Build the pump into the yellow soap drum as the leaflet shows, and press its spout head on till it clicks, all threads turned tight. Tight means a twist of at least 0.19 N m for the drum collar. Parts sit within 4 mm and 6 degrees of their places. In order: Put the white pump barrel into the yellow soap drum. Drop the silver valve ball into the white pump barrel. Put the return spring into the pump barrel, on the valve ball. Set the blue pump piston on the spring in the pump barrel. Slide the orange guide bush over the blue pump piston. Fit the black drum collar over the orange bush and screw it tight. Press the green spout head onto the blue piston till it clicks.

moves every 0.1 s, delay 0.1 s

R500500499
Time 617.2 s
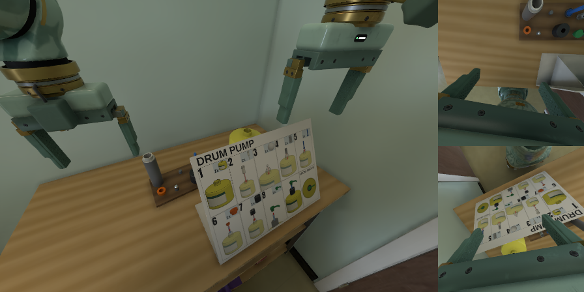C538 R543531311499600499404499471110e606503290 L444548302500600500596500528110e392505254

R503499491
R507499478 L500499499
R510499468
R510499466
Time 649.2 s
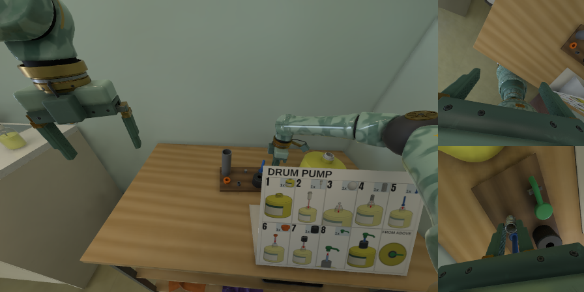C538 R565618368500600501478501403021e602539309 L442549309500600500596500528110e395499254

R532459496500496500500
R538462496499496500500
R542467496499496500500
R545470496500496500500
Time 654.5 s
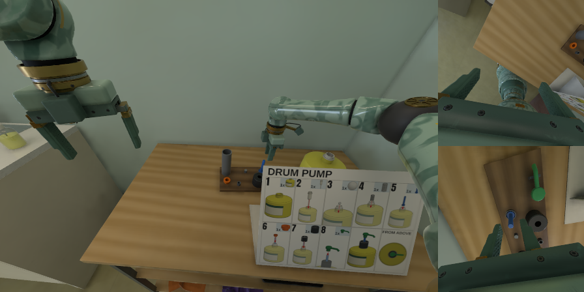C538 R554608370500600500497500400034e594536313 L442549309500600500596500528110e395499254

hold
hold
hold
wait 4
R499511501
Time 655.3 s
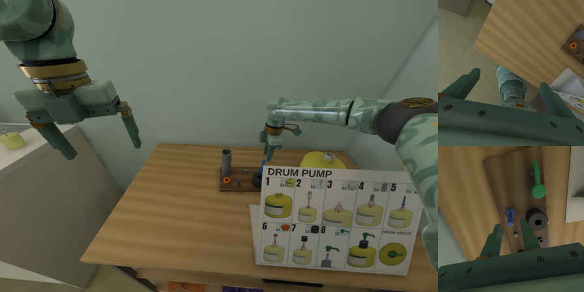C538 R553609371500600500497500400034e594536314 L442549309500600500596500528110e395499254

R497521502
R497524501
R498520500
R500512499
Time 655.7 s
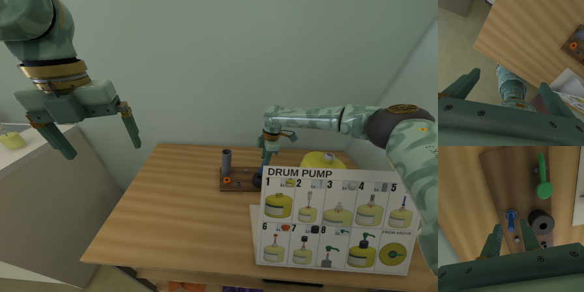C538 R552618371500600500497500400034e592541315 L442549309500600500596500528110e395499254

hold
hold
R500499500500500500474
hold
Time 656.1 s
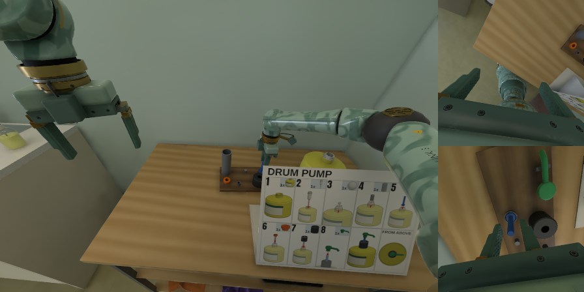C538 R552619371500600500497500400022e592541315 L442549309500600500596500528110e395499254

hold
hold
R500497499
R502485499500498500500
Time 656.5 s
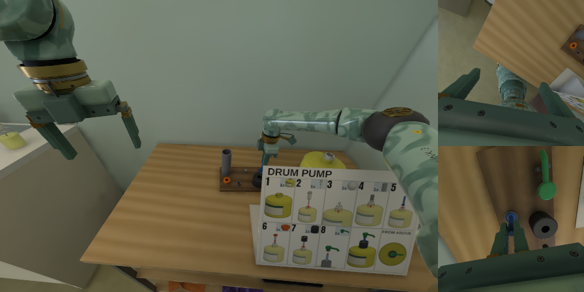C538 R552619371500600500497500400011e592541315 L442549309500600500596500528110e395499254

R506471499500495500490e507484496
R516463497500492500500
R527461496500490500500
R535464495500489500500
